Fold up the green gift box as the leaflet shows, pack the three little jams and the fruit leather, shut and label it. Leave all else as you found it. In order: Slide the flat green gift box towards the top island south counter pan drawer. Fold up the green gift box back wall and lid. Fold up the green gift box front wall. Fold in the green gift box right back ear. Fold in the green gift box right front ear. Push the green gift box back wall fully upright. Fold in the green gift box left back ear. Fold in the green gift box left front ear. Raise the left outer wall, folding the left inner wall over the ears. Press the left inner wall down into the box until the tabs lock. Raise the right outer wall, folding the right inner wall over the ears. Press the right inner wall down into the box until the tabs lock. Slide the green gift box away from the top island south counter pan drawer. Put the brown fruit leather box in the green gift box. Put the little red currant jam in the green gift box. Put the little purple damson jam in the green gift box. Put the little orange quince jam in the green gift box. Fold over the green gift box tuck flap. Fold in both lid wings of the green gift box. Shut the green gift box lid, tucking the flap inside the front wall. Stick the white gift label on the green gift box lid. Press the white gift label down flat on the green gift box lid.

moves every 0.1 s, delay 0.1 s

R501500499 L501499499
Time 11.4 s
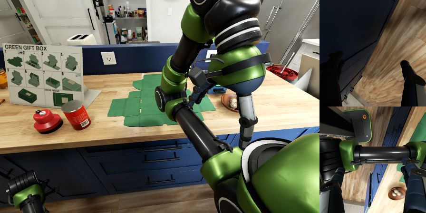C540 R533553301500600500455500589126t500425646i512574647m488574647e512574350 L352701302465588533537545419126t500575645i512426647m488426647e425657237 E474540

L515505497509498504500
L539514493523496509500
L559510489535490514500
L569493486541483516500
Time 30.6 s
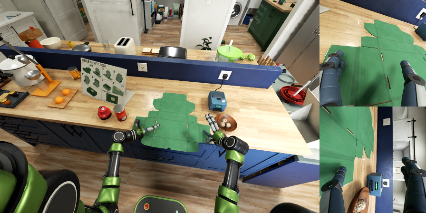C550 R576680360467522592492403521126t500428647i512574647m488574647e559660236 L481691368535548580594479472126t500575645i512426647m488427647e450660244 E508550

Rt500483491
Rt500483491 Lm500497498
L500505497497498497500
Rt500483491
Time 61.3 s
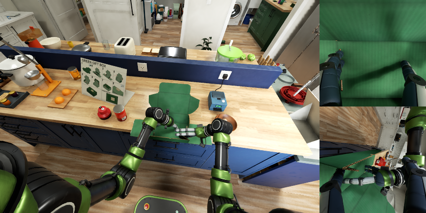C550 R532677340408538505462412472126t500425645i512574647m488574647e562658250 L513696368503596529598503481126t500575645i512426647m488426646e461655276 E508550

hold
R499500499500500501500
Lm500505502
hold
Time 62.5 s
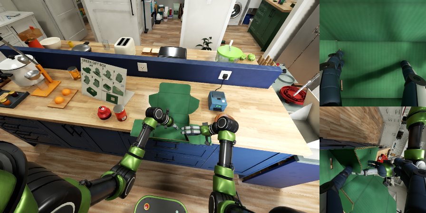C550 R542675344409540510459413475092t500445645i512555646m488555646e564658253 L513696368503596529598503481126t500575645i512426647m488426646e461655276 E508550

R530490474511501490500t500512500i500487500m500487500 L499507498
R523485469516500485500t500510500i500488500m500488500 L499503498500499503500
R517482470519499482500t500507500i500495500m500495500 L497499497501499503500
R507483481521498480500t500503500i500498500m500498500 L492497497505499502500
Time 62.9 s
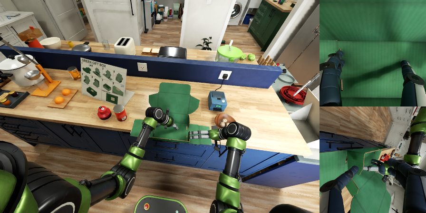C550 R552672336415549517448422465064t500459645i512541647m488541647e563659246 L513696367503596529598503481126t500575646i512426647m488427647e461655276 E508550

R500488495523497478500t500506500i500495500m500495500 L485496498509500501500t500494502
R495493512524496478500t500513498i500489499m500489499 L478497498513500500500m500498499
R495497524523496478500t500499500i500499500m500499500 L474498499514500499500t500498501m500496499
R496499534520497480500 L479501499513500499500t500500499
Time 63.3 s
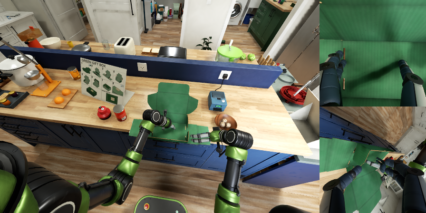C550 R553669336428563529434449445048t500468645i512534646m488534646e559660234 L508695367502592538598505482125t500570648i512426647m488429648e458657271 E508550

R498501539518497482500 L487504499511500499500t500503499m500498499
R500503543516498484500 L495507499t500505498
R501505544514498486500 L498510499505500500500
R501505545513498487500 Lt500503499
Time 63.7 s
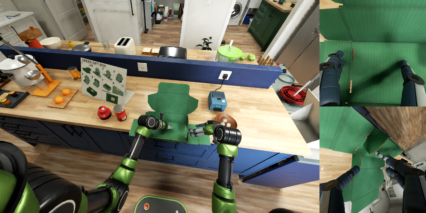C550 R553670350440569541428477435060t500461646i512538647m488538647e559660236 L504696367504587548598505483126t500573646i512426647m488427647e455658263 E508550

R501506542511498489500 Lt500502499
R500504530508499492500
R500502516 L501507498
hold
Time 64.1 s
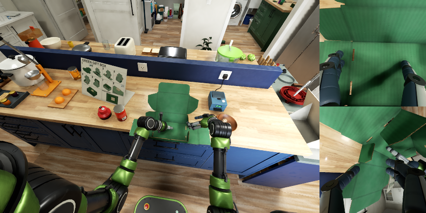C550 R553671363448571548428493431060t500461646i512538647m488538647e560659243 L504696368505586550598504483126t500575645i512426647m488426646e455659262 E508550

hold
R500500499500500500500
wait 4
R501500499
hold
Lm500500501
hold
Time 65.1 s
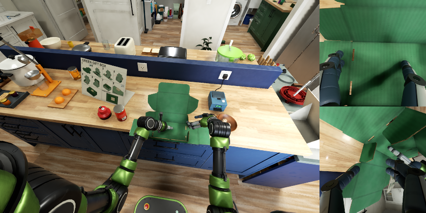C550 R553671363448571548428494431060t500461646i512538647m488538647e560659243 L504696368505586550598504483126t500575645i512426647m488426646e455659262 E508550

hold
R500510510
R500520520
R497528527
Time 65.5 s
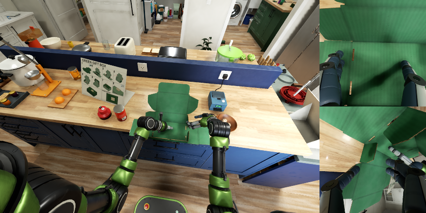C550 R553673365448571548428494431060t500461646i512538647m488538647e560659244 L504696368505586550598504483126t500575645i512426647m488426647e455659262 E508550

R493530528500501500500 Lt500500501m500500499
R487531526
R483530522
R480526517
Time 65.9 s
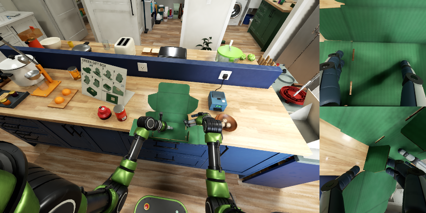C550 R550683374449571548427494432060t500461646i512538647m488538647e560658250 L504696368505586550598504483126t500576646i512426647m488426646e455659262 E508550

R478521512 Lt500499499
R478517508
R478514505
R481510500 Lm500501501
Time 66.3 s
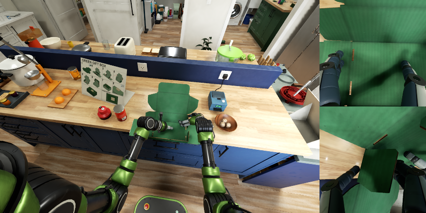C550 R543691378449571548427494432060t500461646i512538647m488538647e559658253 L504696368505586550598504483126t500575645i512426647m488425646e454659262 E508550

R485507496
R490505491 Lt500499501
R493504489
R496503488t500501500
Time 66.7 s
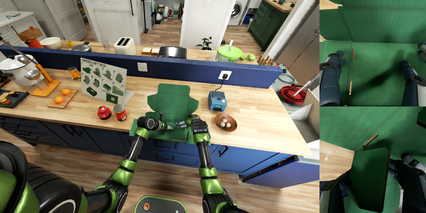C550 R538693377449571549427494432061t500460646i512538647m488538647e558658252 L504696368505586550598504483126t500575645i512426647m488425646e454659262 E508550

R497503488
R498504490
R499507491 Lm500502501
R500509494
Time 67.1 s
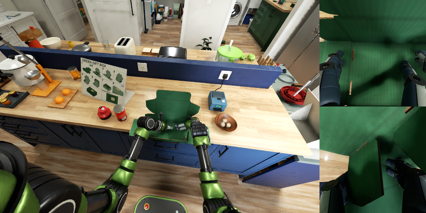C550 R537695374449571549427494432061t500460645i512538647m488538647e558659249 L504696368505586550598504483126t500575645i512426647m488425647e454659262 E508550

R500509496 L500505498
R500508497 L498494496499501502500
Rt500502500 L495480493499501501500t500498501
L492465491500501500500m500501500
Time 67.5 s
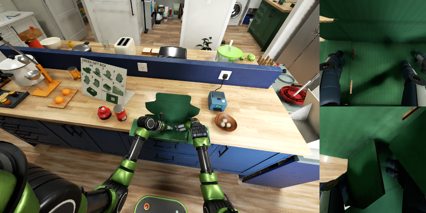C550 R537695373448570549427493432060t500460646i512538646m488538647e558659248 L503696367505587550598505483126t500575645i512426647m488427647e454659262 E508550

L490454490501501499500t500500501m500500499
L486445488502501499500t500501500m500499499
Ri500501502 L482441487504502501500
L481450494511509505500
